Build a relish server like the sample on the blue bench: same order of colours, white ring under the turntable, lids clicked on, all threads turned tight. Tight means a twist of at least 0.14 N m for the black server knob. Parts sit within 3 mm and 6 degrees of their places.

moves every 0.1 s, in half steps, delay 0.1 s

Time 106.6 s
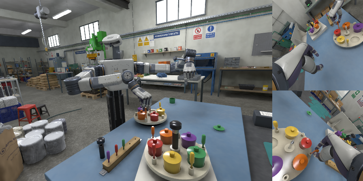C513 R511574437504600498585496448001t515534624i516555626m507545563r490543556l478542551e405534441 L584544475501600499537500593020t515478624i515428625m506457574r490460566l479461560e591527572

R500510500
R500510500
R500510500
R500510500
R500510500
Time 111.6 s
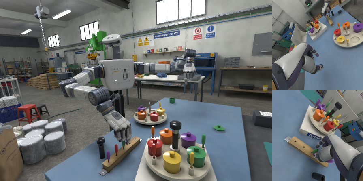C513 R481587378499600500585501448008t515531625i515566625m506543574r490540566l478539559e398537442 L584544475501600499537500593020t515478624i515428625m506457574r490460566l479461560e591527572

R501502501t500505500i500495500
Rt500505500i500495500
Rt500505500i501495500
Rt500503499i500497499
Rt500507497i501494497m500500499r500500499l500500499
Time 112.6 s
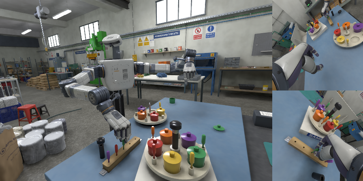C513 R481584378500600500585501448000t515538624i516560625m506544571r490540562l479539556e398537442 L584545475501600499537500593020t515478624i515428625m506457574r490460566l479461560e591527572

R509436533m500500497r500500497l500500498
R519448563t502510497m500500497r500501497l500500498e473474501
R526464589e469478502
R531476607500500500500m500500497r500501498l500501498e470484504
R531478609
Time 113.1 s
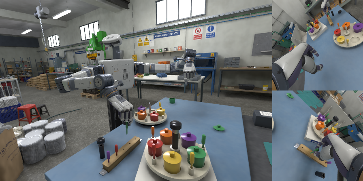C513 R485571393500600500585500448000t515537624i516559625m507544566r490541558l479540553e392530442 L584544475500600499537500593020t515478624i515428625m506457574r490460566l479461560e591527572

R531480607501500499500
R532478608i501490497m500501498r500501499l500501499
R531478607
R531478607
R532480608r499501499
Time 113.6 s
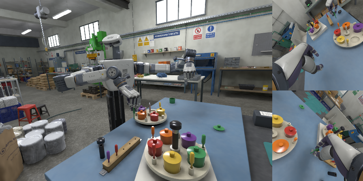C513 R494566422501600500585499447000t515537624i516559625m507545563r490542557l478541551e390528442 L584544475500600499537500593020t515478624i515428625m506457574r490460566l479461560e591527572

R532480608
R531480607500500500500e541484494
R532480608e545482492
R531480609e558484494
R532484608501500499500e567490497
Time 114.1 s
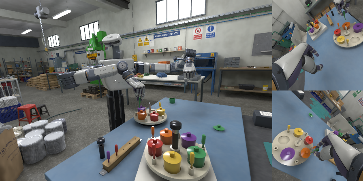C513 R502560450501600499585499447000t515537624i516559625m507545563r489543556l478542551e400525441 L583545475501600499537500593020t515478624i515428625m506457574r490460566l479461560e591526572

R532490608e571490498
R531504607
R528528595500498500500
R524546580
R515554553
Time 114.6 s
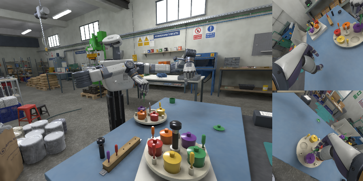C513 R511564479502600499585498448000t515537624i516559625m507545563r489543556l478542551e422526442 L584544475501600499537500593020t515478624i515428625m506457574r490460566l479461560e591527572

R507546524
R501534507
R499520501
hold
R500502500
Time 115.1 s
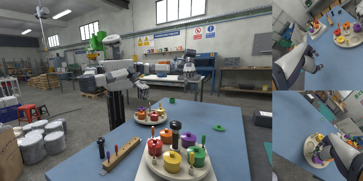C513 R511571482502600500585498448000t515537624i516559625m507545563r489543556l478542551e425531442 L583544475501600499537500593020t515478624i515428625m506457574r490460566l479461560e591527572

hold
hold
R500500500499500499500
R499504501497500494500
R497508503496500493500
R497510503497500494500
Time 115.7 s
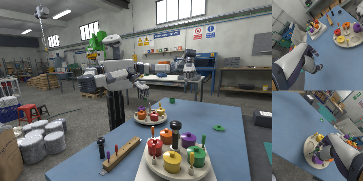C513 R511572483505600498585495448000t515537624i516559625m507545563r489543556l478542551e424531442 L584545475501600499537500593020t515478624i515428625m506457574r490460566l479461560e591528572

R499510501
R500512500
R500512500
R500512500
R501510499
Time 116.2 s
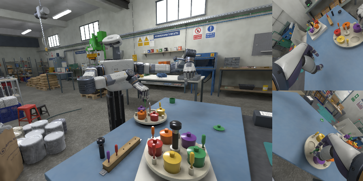C513 R511575483506600497585493448000t515537624i516559625m507545563r489543556l478542551e423534443 L584545475501600499537500593020t515478624i515428625m506457574r490460566l479461560e591528572

R501510499
R500510500
R499510501
R500510500
R500510500e499500501
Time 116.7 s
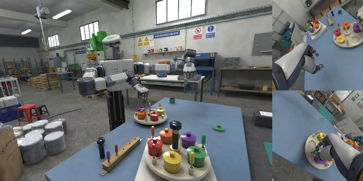C513 R511578483506600498585493448000t515537624i516559625m507545563r489543556l478542551e423535443 L584544475501600499537500593020t515478624i515428625m506457574r490460566l479461560e591528572

R500510500e497500500
R500506500e501500501
R500504500
hold
hold
R499500499t502508498i501492498
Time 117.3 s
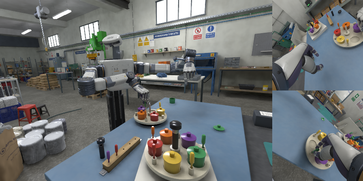C513 R511579483506600497585493448000t515537624i516559625m507545563r489543556l478542551e423536443 L584545475501600499537500593020t515478624i515428625m506457574r490460566l479461560e591527572

Rt500503499i500497499
R500500500t500499500i500501500
Rt500497500i500503500
Rt500495500i500505500
Rt500485500i499513500m500498503r500500503l500499504
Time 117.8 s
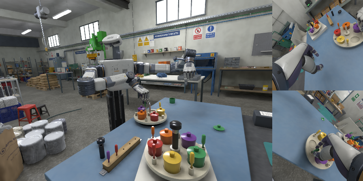C513 R511579483506600497585493448003t515535624i516561625m507545563r489543556l478542551e423536443 L584544475501600499537500593020t515478624i515428625m506457574r490460566l479461560e591527572

Rt500488500i499509500m500497505r500499504l500499503
R500494500m500499509r501498507l501498506
R500470500m500500506r500499504l501499503
R499446496m500501505r500501503l500500503
R493442479r500500502l500500502
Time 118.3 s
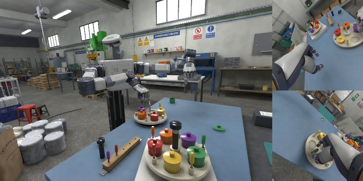C513 R511577483506600498585493448020t515522624i515572625m507543571r490541562l478539556e423535443 L584544475501600499537500593020t515478624i515428625m506457574r490460566l479461560e591527572

R485454453r500500502l501499502
R476474420501500501500m499501501l501499502e428476489
R469494399r500499501
R465502389501500501500r500499501
R463506391m500500501
